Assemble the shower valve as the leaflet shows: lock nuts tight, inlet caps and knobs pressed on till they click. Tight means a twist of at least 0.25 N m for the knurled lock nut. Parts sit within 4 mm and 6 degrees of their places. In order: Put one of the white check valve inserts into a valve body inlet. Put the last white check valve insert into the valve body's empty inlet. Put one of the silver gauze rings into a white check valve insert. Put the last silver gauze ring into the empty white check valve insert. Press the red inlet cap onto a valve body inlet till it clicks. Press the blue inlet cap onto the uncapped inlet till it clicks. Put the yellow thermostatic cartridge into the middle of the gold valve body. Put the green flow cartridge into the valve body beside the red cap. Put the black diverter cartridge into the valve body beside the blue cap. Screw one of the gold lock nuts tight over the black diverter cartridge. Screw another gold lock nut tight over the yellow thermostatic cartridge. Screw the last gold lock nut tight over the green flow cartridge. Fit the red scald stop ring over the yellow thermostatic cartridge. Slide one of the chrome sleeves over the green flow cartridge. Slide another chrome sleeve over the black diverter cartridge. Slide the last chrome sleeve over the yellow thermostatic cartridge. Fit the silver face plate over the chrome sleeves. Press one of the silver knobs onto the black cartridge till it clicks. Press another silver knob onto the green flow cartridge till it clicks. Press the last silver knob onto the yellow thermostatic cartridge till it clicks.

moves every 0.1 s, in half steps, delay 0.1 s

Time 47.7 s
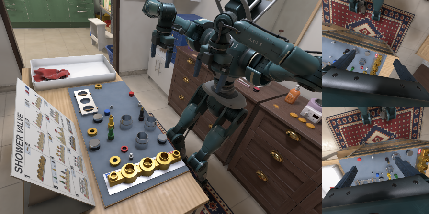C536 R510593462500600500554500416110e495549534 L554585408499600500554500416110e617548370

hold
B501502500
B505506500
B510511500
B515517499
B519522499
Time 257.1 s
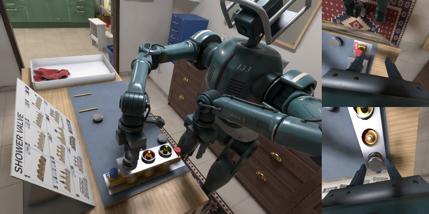C536 R490628352500600500548500412054e497571428 L542632369500600500548500412059e583557312

R466462552 L440520586
R455488569 L440522586
R448510584501500498500 L442526583
R445520589 L448530575e433518569
R442524592 L459540558
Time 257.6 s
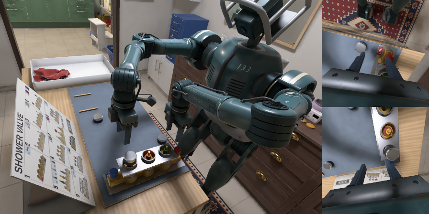C536 R481622367500600500548500412054e489568441 L528637389500600500548500412059e564561326

R442524592 L473546540
R442524592 L485540521
R443524590 L494530508
R442524592 L499516502
R442524592
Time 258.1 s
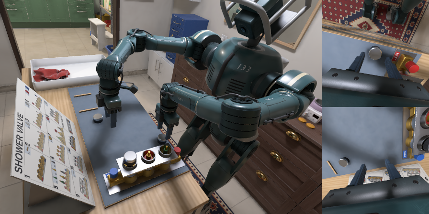C536 R464629394500600500548500412054e482572469 L521648399500600500548500412059e555568336

R442524592e498506573
R444526591e502504566
R448534584
R454544573
R464554553
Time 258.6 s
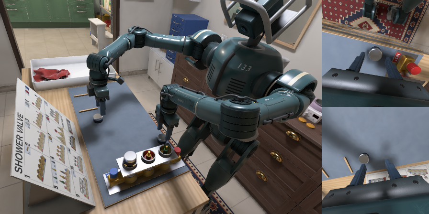C536 R451636416500600500548500412054e482574483 L521648399500600500548500412059e555568336

R478560534
R489550517
R495532504
R500516500
hold
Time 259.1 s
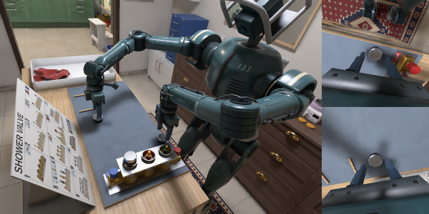C536 R445649424500600501548500412054e482580487 L521648399500600500548500412059e555568336

R500500500
hold
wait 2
L498516499
L498530499
L500536500
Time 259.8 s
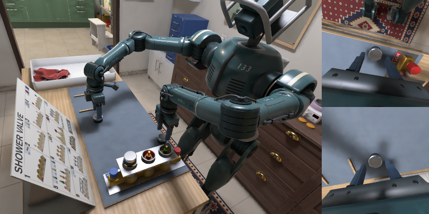C536 R445649424500600500548500412054e482580487 L521649399500600500548500412059e555568336

L501532503
L501524503
L500516500500500500473
L499508497
hold
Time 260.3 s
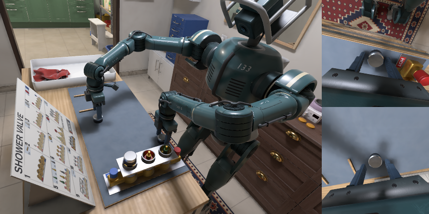C536 R445649424500600500548500412054e482580487 L521656399500600500548500412054e554573337

hold
hold
hold
L500474500
L500446500
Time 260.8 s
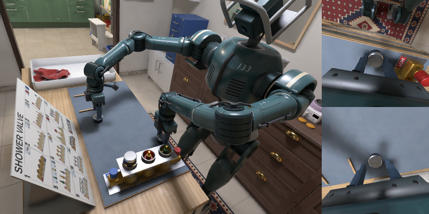C536 R445649424500600500548500412054e482580487 L521656399500600500548500412042e554573337

L498428495e511450492
L501424489e514448489
L500426478e523456478
L500434464e525468473
L500446448
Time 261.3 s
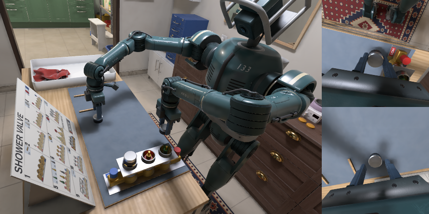C536 R445649424500600500548500412054e482580487 L521637395499600500548500412042e557562334

L500454435
L501458420
L501462411
L500474417
L499490432
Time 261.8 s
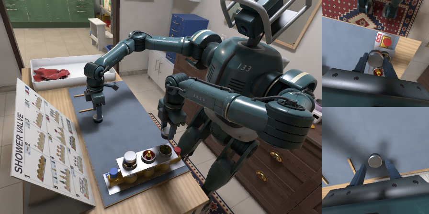C536 R445649424500600500548500412054e482580487 L521626375500600501548501412042e570557321

L500508457
L499520479
hold
hold
L500500500
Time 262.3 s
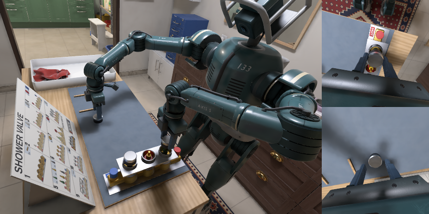C536 R445649424500600500548500412054e482580487 L521627367500600500548500412042e575559316

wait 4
L501504498e502494501
L501508498
L500512500
L500516500
hold
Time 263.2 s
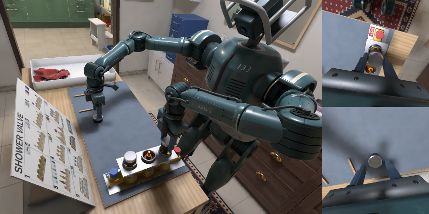C536 R445649424500600501548500412054e482580487 L521629367500600500548500412042e575559316

hold
L500500500
hold
R500502500 L500504500
R500514500 L500514500
R500528500 L500526500
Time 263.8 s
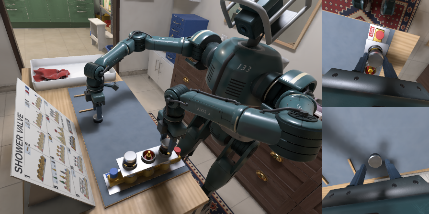C536 R445650424500600500548500412054e482581487 L521632367500600500548500412042e575560316

R500536500 L500530500
R500532500 L500528500
R497524501 L500528500
R497518501500500500477 L500522500500502500500
R498510499 L500510500
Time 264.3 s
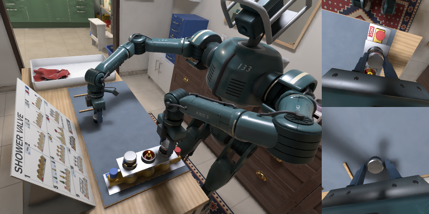C536 R445657424500600501548500412053e482583486 L521635367499600500549500413042e574562316

L500500500
R498502499 L500494500
L500490500
L499488502
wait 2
R500478500 L500494500500500500513
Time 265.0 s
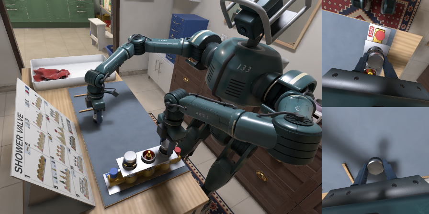C536 R445658424500600501548501412041e483584486 L521635367499600500548500412042e574562316

R503450499 L500498500
R508424493 L500500500
R516418486 L503500499
R530426468e496462491 L503478499
R544442453 L503450499
